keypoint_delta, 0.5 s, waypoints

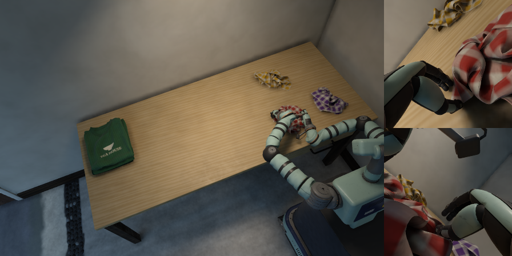R 568 1535 960, -4 64 76, -4 -77 64, 19, tips 12 24 104, 17 55 105, 3 56 105. L 411 1578 964, 0 100 2, 39 2 -92, 30, tips 13 -18 105, 18 -60 106, 3 -60 105. Base. Camera 2394, -8 86 50, 100 9 0

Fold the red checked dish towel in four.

R500508510500503496500496502t500499500i500501500m500500500 L499506501500499501504501493t500500500i500500500m500500500 B500500500
